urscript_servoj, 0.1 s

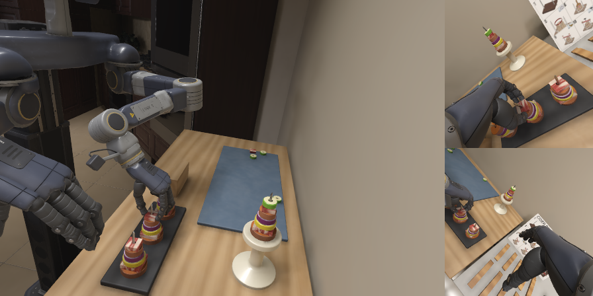R joints 76 81 -42 82 90 -102 -24, 442 -433 273, -1 1 -100, 88 48 0, 96, tips 15 -12 123, 21 106 124, 4 106 125, -13 107 122, -28 104 102. L joints -18 92 -96 80 57 -95 108, 429 -156 96, 0 0 -100, -99 -17 0, 24, tips 15 -27 125, 24 -66 126, 6 -66 125, -10 -43 56, -22 -42 51. Torso joints 583. Base. Camera 717 -625 542, -24 88 -42, 94 32 12
servoj([1.3208, 1.4223, -0.7358, 1.4390, 1.5754, -1.7869, -0.4133]) # right
rq_move(0) # right
set_thumb([0.015, -0.012, 0.123]) # right
set_index([0.021, 0.106, 0.124]) # right
set_middle([0.004, 0.106, 0.125]) # right
set_ring([-0.013, 0.107, 0.122]) # right
set_little([-0.028, 0.104, 0.102]) # right
servoj([-0.3152, 1.6022, -1.6804, 1.3944, 1.0013, -1.6655, 1.8809]) # left
rq_move(192) # left
set_thumb([0.015, -0.027, 0.125]) # left
set_index([0.024, -0.066, 0.126]) # left
set_middle([0.006, -0.066, 0.125]) # left
set_ring([-0.010, -0.043, 0.056]) # left
set_little([-0.022, -0.042, 0.051]) # left
set_torso([0.583])
set_base([0.000, 0.000, 0.0000])

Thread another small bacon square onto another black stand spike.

servoj([-0.3137, 1.6007, -1.6810, 1.3970, 0.9999, -1.6650, 1.8826]) # left
rq_move(231) # left
set_thumb([0.016, -0.030, 0.124]) # left
set_index([0.024, -0.064, 0.125]) # left
set_middle([0.006, -0.064, 0.125]) # left
set_ring([-0.010, -0.044, 0.055]) # left
set_little([-0.021, -0.041, 0.051]) # left
